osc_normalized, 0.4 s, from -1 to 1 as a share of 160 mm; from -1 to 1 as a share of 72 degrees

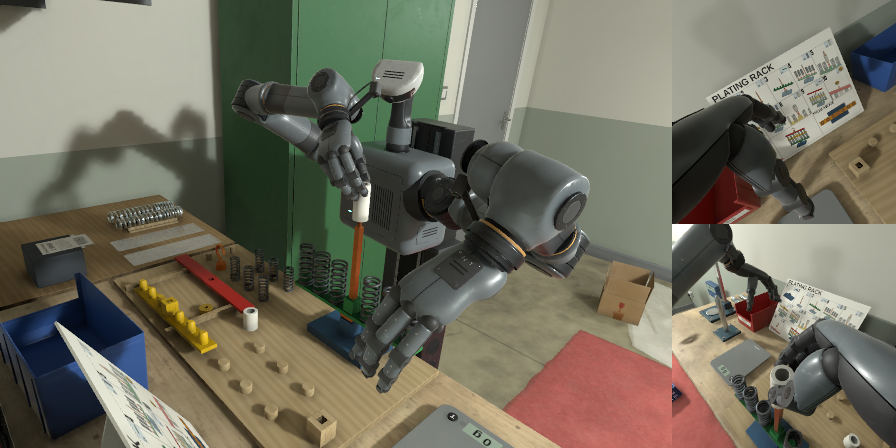R 378 235 1248, -26 47 -84, 86 50 1, 21, tips 17 26 124, 25 63 124, 6 64 125, -14 42 56. L 560 531 1173, 0 -26 -97, -100 1 0, 96, tips 17 13 122, 29 -106 123, 6 -107 125, -18 -107 121. Camera 898 807 1486, -59 -72 -38, -79 61 6

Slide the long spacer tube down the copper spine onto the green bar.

[0.004, 0.001, -0.059, 0.000, 0.000, 0.000, 0.86, 0.000, 0.000, 0.000, 0.000, 0.000, 0.000, 0.000, 0.000, 0.000, 0.000, 0.000, 0.000, 0.000, 0.000, 0.000, 0.000, 0.000, 0.000, -1.00, 0.000, 0.000, 0.000, 0.000, 0.000, 0.000, 0.000, 0.000, 0.000, 0.000, 0.000, 0.000]
